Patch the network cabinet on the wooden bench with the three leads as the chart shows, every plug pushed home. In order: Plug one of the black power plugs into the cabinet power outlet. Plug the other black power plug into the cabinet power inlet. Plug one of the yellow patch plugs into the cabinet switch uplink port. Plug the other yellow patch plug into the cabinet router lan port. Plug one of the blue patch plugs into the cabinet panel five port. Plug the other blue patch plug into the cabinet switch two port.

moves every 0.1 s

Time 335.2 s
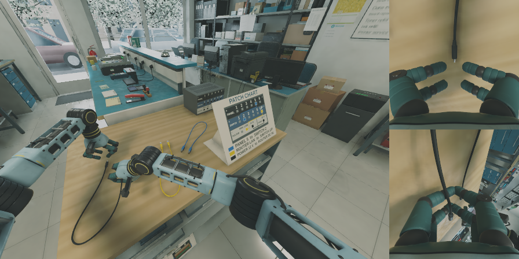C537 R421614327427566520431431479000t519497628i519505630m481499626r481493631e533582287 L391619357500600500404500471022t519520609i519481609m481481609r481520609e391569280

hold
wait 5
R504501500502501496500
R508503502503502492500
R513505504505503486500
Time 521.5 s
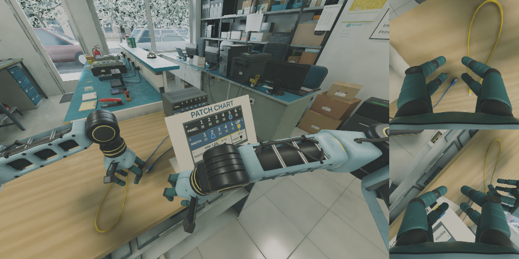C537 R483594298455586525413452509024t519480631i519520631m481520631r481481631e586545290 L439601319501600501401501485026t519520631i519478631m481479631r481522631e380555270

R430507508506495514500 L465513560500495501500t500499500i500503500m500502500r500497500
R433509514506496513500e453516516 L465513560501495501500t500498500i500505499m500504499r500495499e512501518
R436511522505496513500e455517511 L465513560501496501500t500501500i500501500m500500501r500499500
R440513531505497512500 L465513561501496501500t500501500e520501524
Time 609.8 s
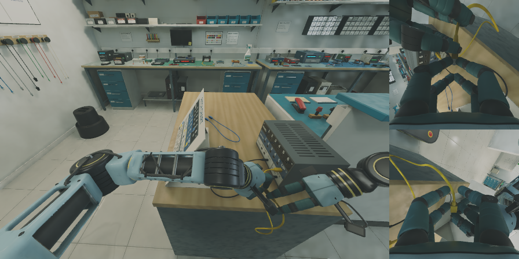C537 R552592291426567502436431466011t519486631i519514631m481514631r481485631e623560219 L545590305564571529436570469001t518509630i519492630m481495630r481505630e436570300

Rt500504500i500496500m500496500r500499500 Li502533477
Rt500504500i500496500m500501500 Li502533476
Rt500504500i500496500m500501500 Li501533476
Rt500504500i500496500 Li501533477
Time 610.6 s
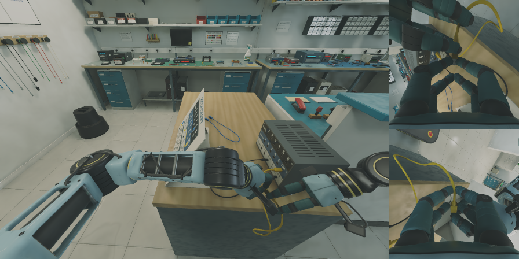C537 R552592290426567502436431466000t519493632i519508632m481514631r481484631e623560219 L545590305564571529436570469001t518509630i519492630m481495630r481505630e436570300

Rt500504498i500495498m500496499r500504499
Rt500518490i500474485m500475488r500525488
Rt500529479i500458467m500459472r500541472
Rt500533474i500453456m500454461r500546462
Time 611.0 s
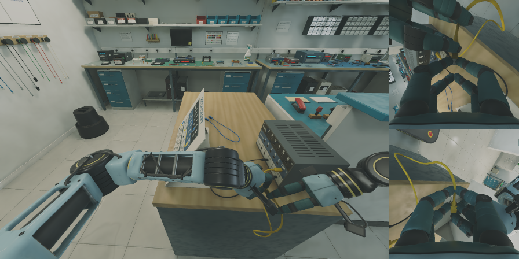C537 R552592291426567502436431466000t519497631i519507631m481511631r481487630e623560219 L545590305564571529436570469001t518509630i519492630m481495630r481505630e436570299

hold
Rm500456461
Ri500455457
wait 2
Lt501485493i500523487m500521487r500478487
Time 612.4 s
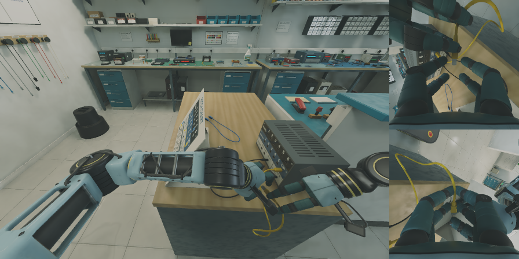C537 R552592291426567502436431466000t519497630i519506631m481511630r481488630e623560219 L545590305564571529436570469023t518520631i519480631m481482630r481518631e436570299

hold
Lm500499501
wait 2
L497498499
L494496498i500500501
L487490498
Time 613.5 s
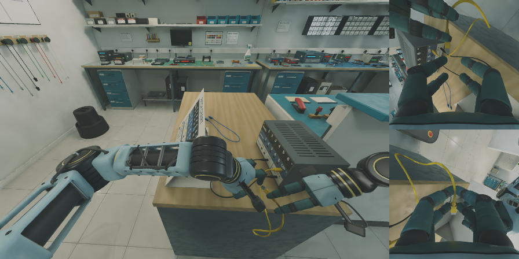C537 R552592291426567502436431466000t519497630i519506631m481511630r481488630e623560219 L535586303559577525429564471023t518520631i519480631m481481631r481519631e431567300

L463503493495511519500
L463506493495512521500
R499498499 L463508492495513522500
R499496502500503499500 L463508492496513523500
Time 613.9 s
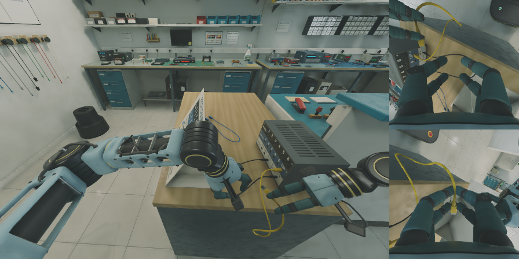C537 R552591291426567502436431466000t519497630i519506631m481511630r481488630e623560219 L523588301543589513413545478023t518520631i519480631m481481631r481519631e427563300

R498493505499506497500 L463508492496513523500
R498489511497512495500 L463509492497513524500
R498485516496516494500 L463509492498513524500
R498481520495520493500 L463509492499513523500
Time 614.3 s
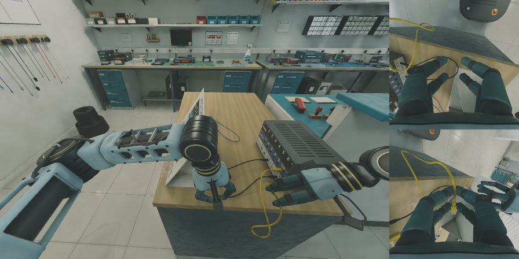C537 R552588295431571509429433478000t519497630i519506631m481511630r481488630e623559221 L510592298520598506403520491023t518520631i519480631m481481631r481519631e426559300

R497480522495521492500 L466508492500512521500e500485501
R497479522495522492500 L472506493500509517500e501484501
R497479522495522491500 L480504495500506513500e502487501
R497479522495523492500 L489502497500504508500e503492501
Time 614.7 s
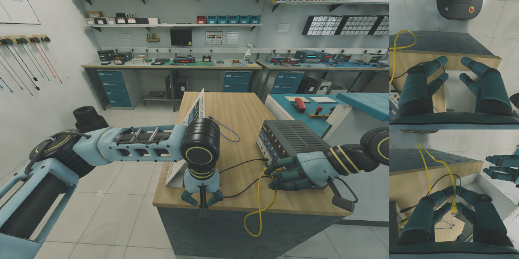C537 R552581303442579520420440501000t519497630i519506631m481511630r481488630e624556227 L501594296502600505400502501023t518520631i519480631m481481631r481519631e425555300

R497480523495523492500 L494501498500502504500e502496501
R497482524495523492500
R497485526495522492500
R497489527495522491500
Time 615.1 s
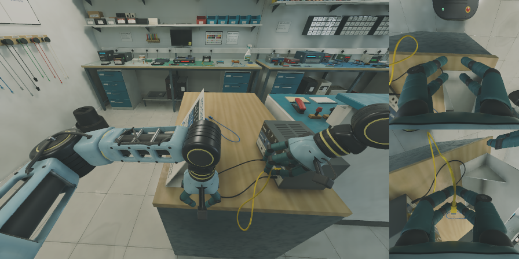C537 R552577311456585528418449526000t519497630i519506631m481511630r481488630e623550237 L501594296500600505400500503023t518520631i519480631m481481631r481519631e426554300

R497491528495522491500
R498492528495523491500
R498492529495523492500
R497492529495523492500e483477536
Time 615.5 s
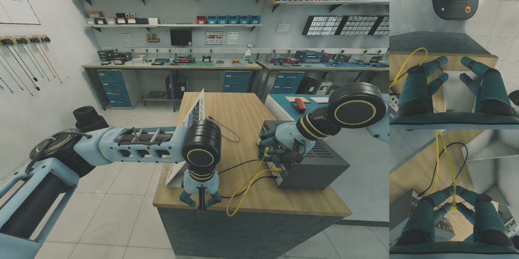C537 R552574321472591531423460550000t519497630i519506631m481511630r481488630e620544250 L501594296500600505400500503023t518520631i519480631m481481631r481519631e426554300

R497493529495522491500e480476536
R498494529495522491500e477476535
R498496530495522491500
R500500531495522491500
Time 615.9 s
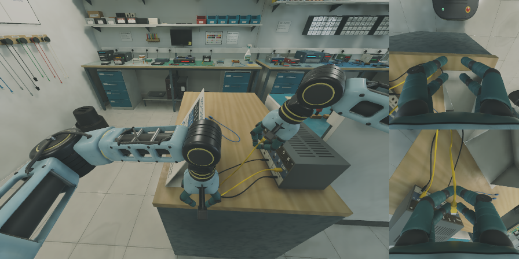C537 R552572332489595530435471570000t519497630i519506631m481511630r481488630e613535261 L501594296500600505400500503023t518520631i519480631m481481631r481519631e426554300

R501506531495522491500
R502512531495522491500
R502517531495523491500
R503520532495522491500
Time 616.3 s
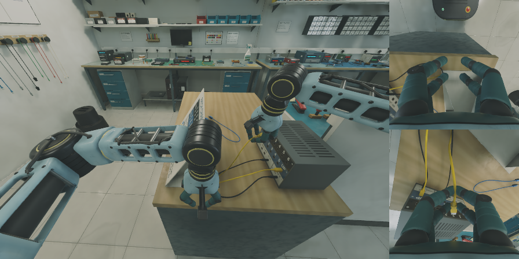C537 R553576342506597524453482586000t519497630i519506631m481511630r481488630e604532272 L501594296500600505400500503023t518520631i519480631m481481631r481519631e426554300

R503521532495522491500
R504521532496522491500e462499531
R504522531496522491500e460501529
R505526528496520492500
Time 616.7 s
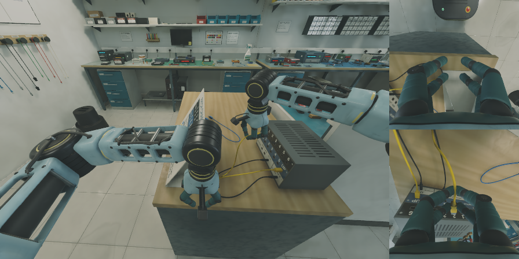C537 R555583353521597514475491596000t519497630i519506631m481511630r481488630e592531283 L501594296500600505400500503023t518520631i519480631m481481631r481519631e426554300

R506532523496518493500
R508540517497515494500
R509546512498512495500
R510551509498511495500
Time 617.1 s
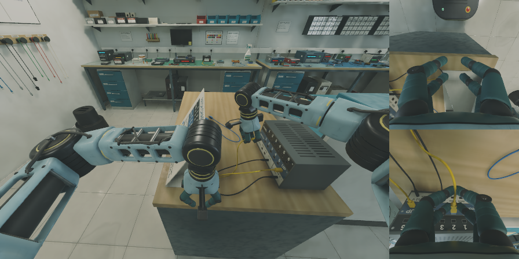C537 R558596359529596506492496600000t519498630i519506631m481511630r481488630e582536290 L501594296500600505400500503023t518520631i519480631m481481631r481519631e426554300

R511552508498510495500
R511550506498509496500
R513545505498507497500e486523508
R516536502499505498500
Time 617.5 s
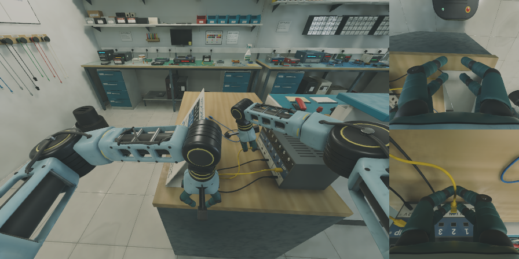C537 R562612361533594500502500600000t519498630i519506631m481511630r481488630e577545293 L501594296500600505400500503023t518520631i519480631m481481631r481519631e426554300

R518526501
R516515499500501499500
R512508498
R506503498
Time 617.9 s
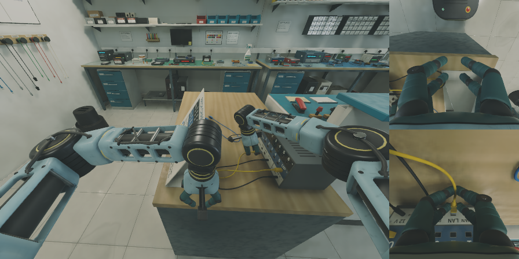C537 R567618362534594499504500600000t519498630i519506631m481511630r481488630e578548294 L501594296500600505400500503023t518520631i519480631m481481631r481519631e426554300

hold
R500500499
hold
hold
R500498497500499504500
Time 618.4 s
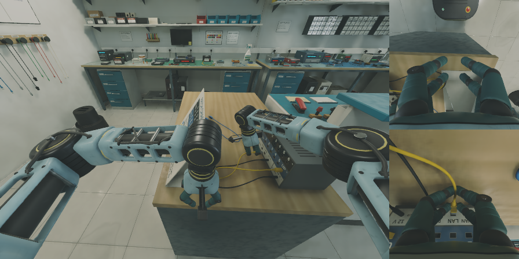C537 R567618362534594499504500600000t519498630i519506631m481511630r481488630e578548294 L501594296500600505400500503023t518520631i519480631m481481631r481519631e426554300

R501498497500498507500
R502498497
R503498498500499504500
R503498498
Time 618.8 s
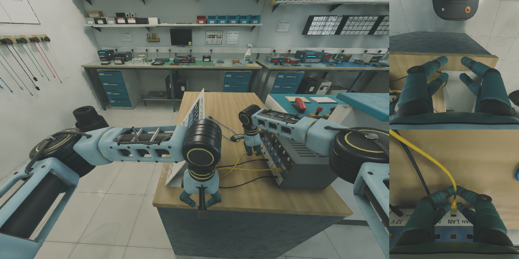C537 R568618361528596499502500600000t519498630i519506631m481511630r481488630e581548292 L501594296500600505400500503023t518520631i519480631m481481631r481519631e426554300

R504499498
R505499498
R505499498
R506499499
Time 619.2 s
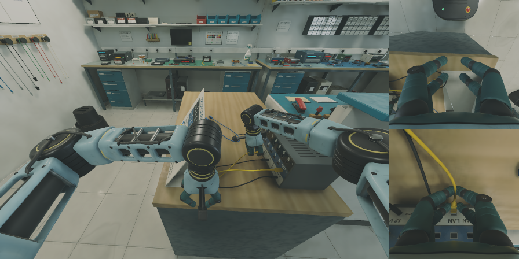C537 R569618361528596499502500600000t519498630i519506631m481511630r481488630e582548292 L501594296500600505400500503023t518520631i519480631m481481631r481519631e426554300

R506499499
hold
hold
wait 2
R504500498
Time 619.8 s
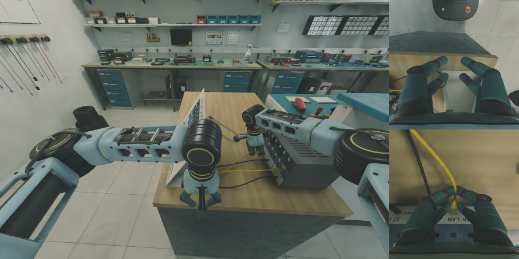C537 R571618361528596499502500600000t519498630i519506631m481511630r481488630e583548292 L501594296500600505400500503023t518520631i519480631m481481631r481519631e426554300

R507500498
R509500498
R511500498
R511500498
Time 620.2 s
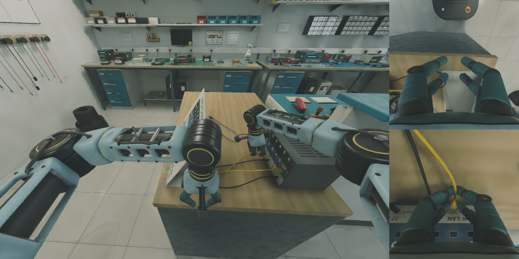C537 R572618361527596499502500600000t519498630i519506631m481511630r481488630e585548291 L501594296500600505400500503023t518520631i519480631m481481631r481519631e427554300

R512501498
hold
hold
hold
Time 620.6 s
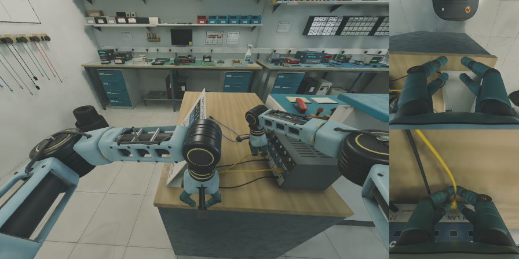C537 R574618361528596499502500600000t519498630i519506631m481511630r481488630e586548291 L501594296501600505400500503023t518520631i519480631m481481631r481519631e427554300

hold
R507500499
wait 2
R505500499
R503500499
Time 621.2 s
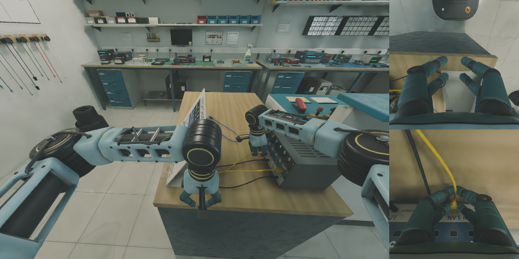C537 R574618361528596499502500600000t519498630i519506631m481511630r481488630e586548291 L501594296500600505400500503023t518520631i519480631m481481631r481519631e427554300

R501499499
R499499499
hold
hold
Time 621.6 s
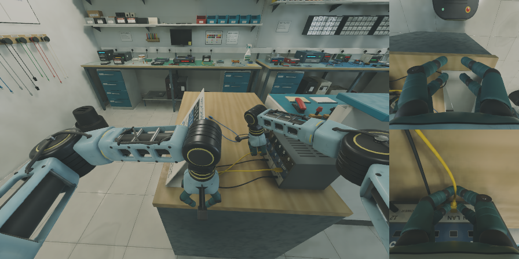C537 R573618361528596499502500600000t519498630i519506631m481511630r481488630e584548291 L501594296500600505400500503023t518520631i519480631m481481631r481519631e426554300

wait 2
Rt499527479i500458462m500459466r500542467
Rt499512491i500475482m500474484r500527484
Rt500493500i500500497m500497498r500504498
Rt500486502i500511500m500506501r500495501
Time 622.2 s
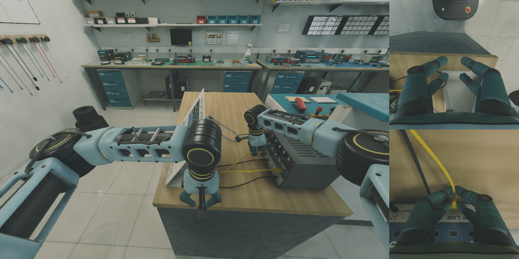C537 R573618361528596499502500600000t519493629i519506630m481512631r481487631e584548291 L501594296500600505400500503023t518520631i519480631m481481631r481519631e426554300

Rt500485502i500513501m500507501r500495501
Rt500491501i500511501m500507500r500495500
Ri500505501m500504500r500497500
Rm500501500r500499500
Rm500499500r500501500
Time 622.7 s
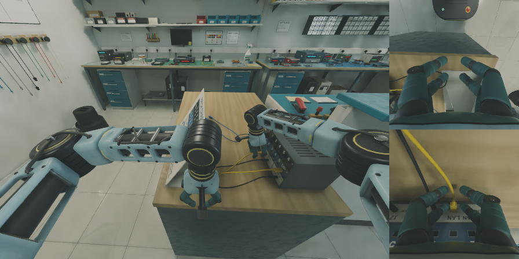C537 R573618361528596499502500600019t519483631i519518631m481518631r481482631e584548291 L501594296500600505400500503023t518520631i519480631m481481631r481519631e426554300

R499499498
R499498498
R499497499
R498491499
R496482499
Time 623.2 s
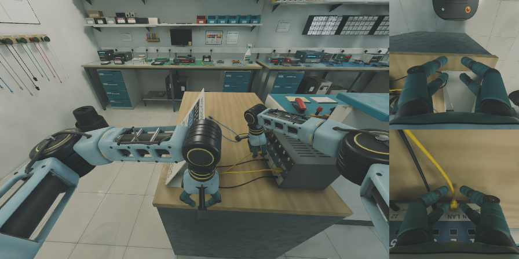C537 R572616361528596499502500600019t519483631i519518631m481518631r481483631e584548291 L501594296500600505400500503023t518520631i519480631m481481631r481519631e426554300

R493469499e495485501
R490455499
R487447496500499500500
R486446492500496500500
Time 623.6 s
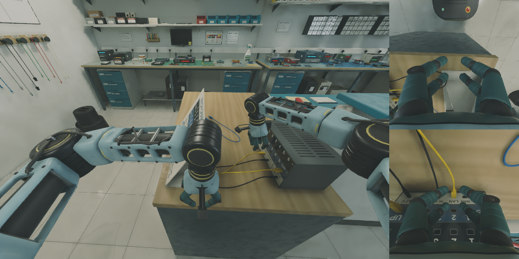C537 R569602361528596500501500600019t519483631i519518631m481517631r481483631e584542290 L501594296500600505400500503023t518520631i519480631m481481631r481519631e426554300

R486455484499491501500
R487468475498485501500
R487481467498480502500e524486483
R487488462498477502500e527489480
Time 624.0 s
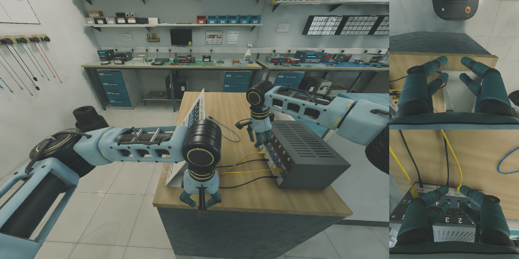C537 R565592353526596504484500599019t519483631i519518631m481517631r481483631e589536286 L501594296500600505400500503023t518520631i519480631m481481631r481519631e426554300

R487492460497476503500e527492479
R487494459497475503500e525496480
R487495460496475503500e523497480
R488495460496475503500
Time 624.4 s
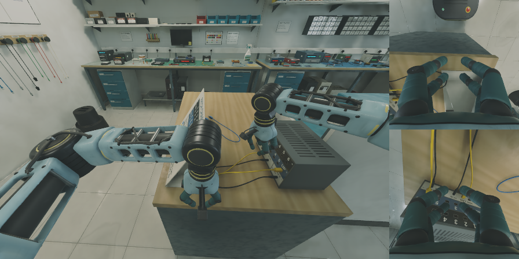C537 R560590340522597508457502590019t519483631i519518631m481517631r481483631e598533279 L501594296500600505400500503023t518520631i519480631m481481631r481519631e426554300

R489497461496475503500
R490500462497475503500
R492502463497474503500
R493504464497474503500
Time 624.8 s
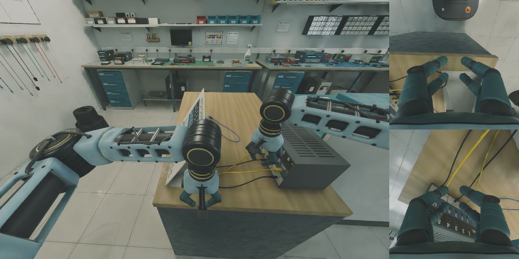C537 R557590328516598511433502574019t519483631i519518631m481517631r481483631e605534272 L501594296500600505400500503023t518520631i519480631m481481631r481519631e426554300

R494505464497475503500
R494506464497475503500
R494506464497475502500
R494506464497475502500
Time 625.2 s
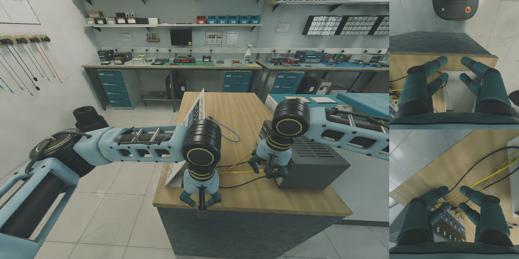C537 R555592317510599512414502552019t519483631i519518631m481517631r481483631e611537265 L501594296500600505400500503023t518520631i519480631m481481631r481519631e426554300

R493506465497475502500
R494505466497476503500e511506482
R494505471497479503500
R496503477497484502500
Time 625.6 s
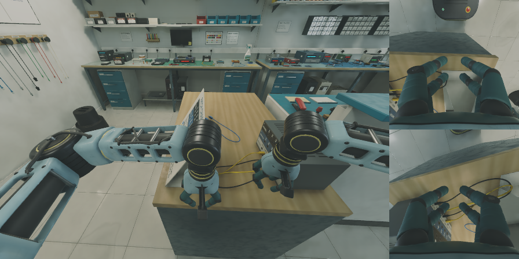C537 R554594306504599512404500527019t519483631i519518631m481517631r481483631e615540259 L501594296500600505400500503023t518520631i519480631m481481631r481519631e426554300

R497502485498489501500
R498501492
hold
hold
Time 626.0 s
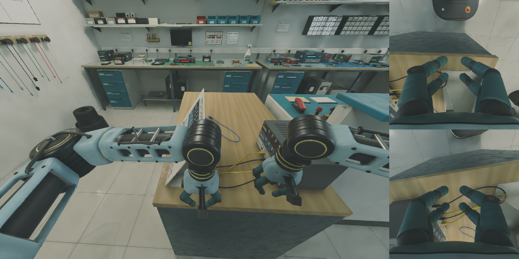C537 R553594304502599511402500520019t519483631i519518631m481517631r481483631e616541257 L501594296500600505400500503023t518520631i519480631m481481631r481519631e426554300

hold
R499499499 L499499499
R499495499e500495501 L499495499e500495500
R499488499e500488501 L499488499e500488500
R499479499e500479500 L499480499e500479500
R499472499e499474500 L499472499e501474500
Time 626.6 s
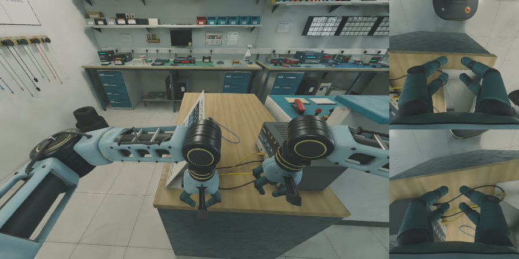C537 R553594304502599510402500520019t519483631i519518631m481517631r481483631e616541257 L501594296500600505400500503023t518520631i519480631m481481631r481519631e426554300

R499468499e499473500 L499468499e501472500
R499470499e499475501 L499470499e501474500
R499473499e500476501 L499473499e501475500
R499475499e500475501 L499475499e500475500
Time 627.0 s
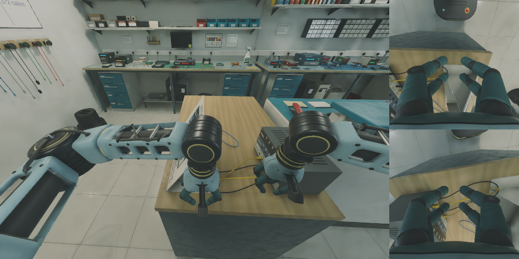C537 R553592304502599510402500520019t519483631i519518631m481517631r481483631e616540257 L501592296500600505400500503023t518520631i519480631m481481631r481519631e426552300

R499474499e500474501 L499474499e500474500
R499473499e500473501 L499474498e500474500
R499472498e500472501 L499472498e500473500
R499473499e500472501 L499473499e500472500
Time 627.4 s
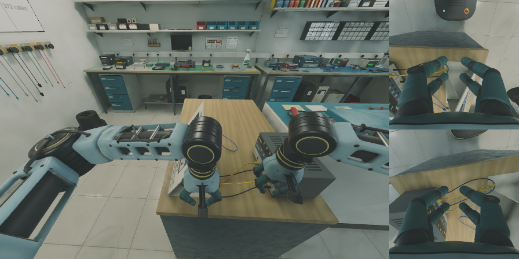C537 R553593304502599510402500520019t519483631i519518631m481517631r481483631e616540257 L501592296500600505400500503023t518520631i519480631m481481631r481519631e426553300

R499477499e500472501 L499477499e499474500
R499484499 L499485499e499483500
Le499492500
hold
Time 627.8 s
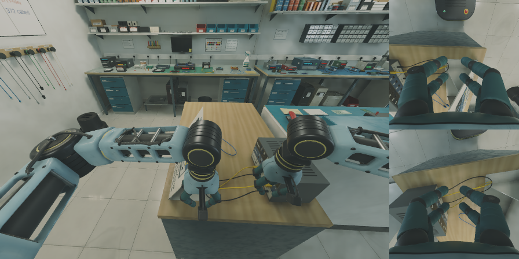C537 R553594304502599510402500520019t519483631i519518631m481517631r481483631e616540257 L501594296500600505400500503023t518520631i519480631m481481631r481519631e426554300

R499499499
hold
hold
hold
B499504496
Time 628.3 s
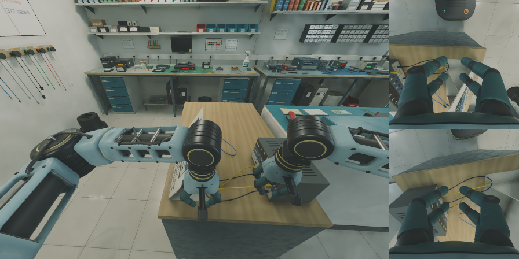C537 R553594304502599510402500520019t519483631i519518631m481517631r481483631e616541257 L501594296500600505400500503023t518520631i519480631m481481631r481519631e426554300

B498512490
B497521483
B497529476
B496536469
